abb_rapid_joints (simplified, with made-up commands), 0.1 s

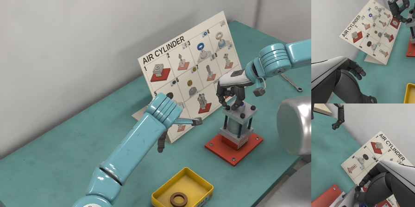R joints 141 34 -103 112 89 -65 57, 534 -70 171, -1 -1 -100, 91 41 -1, 6, tips 14 31 124, 16 60 124, 6 44 63. L joints 117 54 -72 120 80 -86 50, 526 189 172, 0 0 -100, -96 28 0, 57, tips 15 -10 124, 21 -83 126, 4 -83 125. Torso joints 149. Base. Camera -159 616 1005, 64 -40 -66, -52 -85 0
T_ROB_R: MoveAbsJ [140.8,33.8,-102.6,111.7,88.6,-64.8,57.1], v10, fine, tool0;
T_ROB_R: g_MoveTo 6.1;
T_ROB_R: Set_thumb [14.4,30.6,123.8];
T_ROB_R: Set_index [16.0,59.5,124.0];
T_ROB_R: Set_middle [6.2,44.0,62.9];
T_ROB_L: MoveAbsJ [116.5,54.2,-72.1,120.4,79.6,-85.6,50.0], v10, fine, tool0;
T_ROB_L: g_MoveTo 57.5;
T_ROB_L: Set_thumb [15.2,-10.3,124.4];
T_ROB_L: Set_index [21.5,-82.8,125.5];
T_ROB_L: Set_middle [4.1,-82.8,125.2];
Set_torso [149.1];
Set_base [0.0,0.0,0.0];

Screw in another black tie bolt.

T_ROB_R: MoveAbsJ [133.2,38.2,-96.7,106.4,100.9,-59.1,20.7], v400, fine, tool0;
T_ROB_R: g_MoveTo 4.2;
T_ROB_R: Set_thumb [14.4,31.1,123.7];
T_ROB_R: Set_index [15.9,57.4,123.7];
T_ROB_R: Set_middle [6.2,43.9,62.9];
T_ROB_L: MoveAbsJ [116.4,54.1,-72.2,120.4,79.5,-85.6,50.0], v10, fine, tool0;
T_ROB_L: g_MoveTo 58.1;
T_ROB_L: Set_thumb [15.3,-10.2,124.4];
T_ROB_L: Set_index [21.4,-83.0,125.5];
T_ROB_L: Set_middle [4.1,-82.9,125.2];
Set_base [0.1,0.0,0.0];
